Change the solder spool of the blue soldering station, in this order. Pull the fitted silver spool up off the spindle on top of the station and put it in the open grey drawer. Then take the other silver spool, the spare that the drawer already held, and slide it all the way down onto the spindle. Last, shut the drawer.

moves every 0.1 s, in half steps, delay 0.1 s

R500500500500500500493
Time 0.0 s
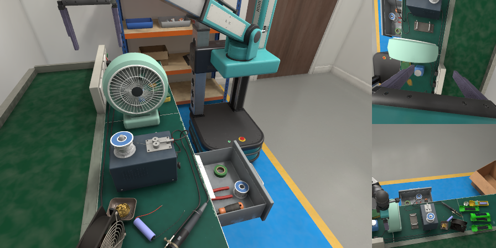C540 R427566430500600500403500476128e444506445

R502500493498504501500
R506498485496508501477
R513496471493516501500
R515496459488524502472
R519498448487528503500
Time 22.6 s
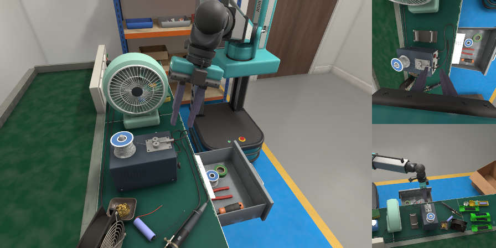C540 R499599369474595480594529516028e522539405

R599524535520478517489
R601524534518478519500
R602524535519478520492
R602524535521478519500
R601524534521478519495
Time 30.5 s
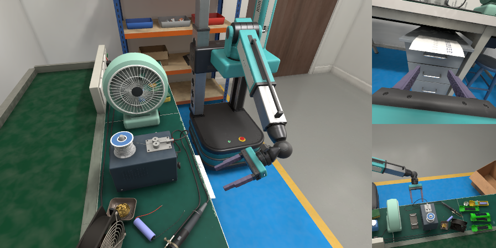C540 R535683384411539478476500597091e595646423

hold
hold
hold
hold
hold
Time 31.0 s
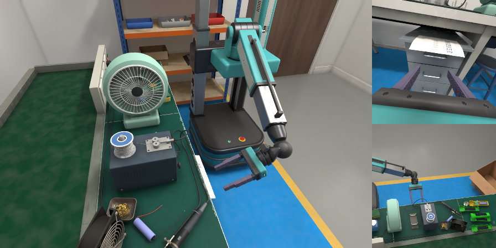C540 R535683384411539478476500597091e595646422

done
